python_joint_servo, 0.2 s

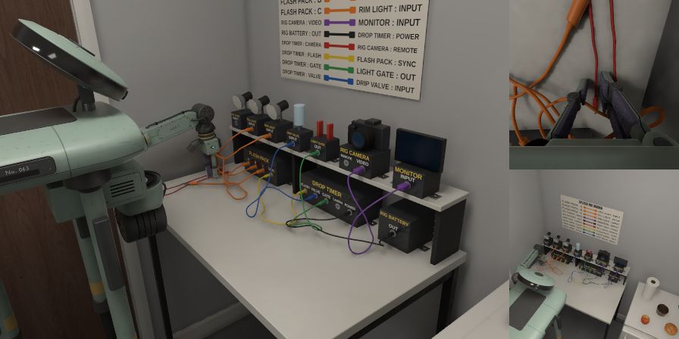R joints -88 99 80 86 -99 -96 4, 643 386 22, 8 -1 -100, 7 100 -1, 21. Torso joints 573. Base. Camera -32 -965 630, 50 78 -37, 83 -56 -6
arm.servo_j([-1.540, 1.728, 1.389, 1.509, -1.731, -1.681, 0.072])
arm.gripper.move(0.021)
torso.move(0.573)
base.move(0.000, 0.000, 0.000)

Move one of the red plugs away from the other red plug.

arm.servo_j([-1.488, 1.742, 1.411, 1.449, -1.733, -1.669, 0.082])
